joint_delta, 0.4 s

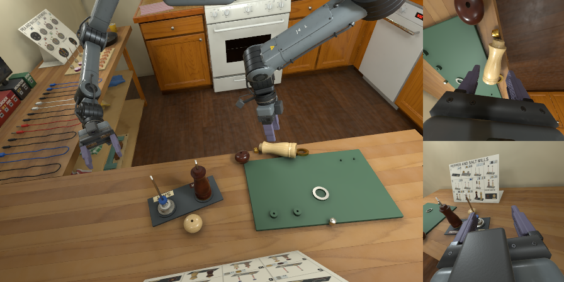R joints 15 42 -41 87 -9 15 38, 580 -170 186, 70 69 -18, 70 -71 0, 78. L joints 78 46 -128 123 -68 -44 -106, 290 302 103, 15 26 -95, -99 10 -12, 59. Torso joints 700. Base. Camera 898 328 686, -64 -28 -71, -29 95 -11

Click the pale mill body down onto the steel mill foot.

L481485494479507482501500 B500500500
